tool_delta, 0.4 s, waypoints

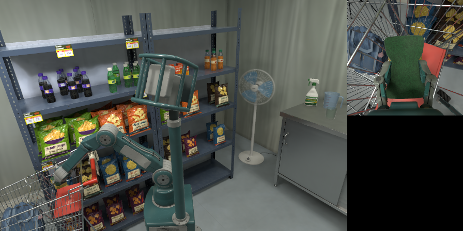R -766 872 1126, -55 67 51, 69 2 72, 42. Base. Camera 1782, -2 39 92, 100 6 0

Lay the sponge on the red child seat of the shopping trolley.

R470516545477487525498 B500500500
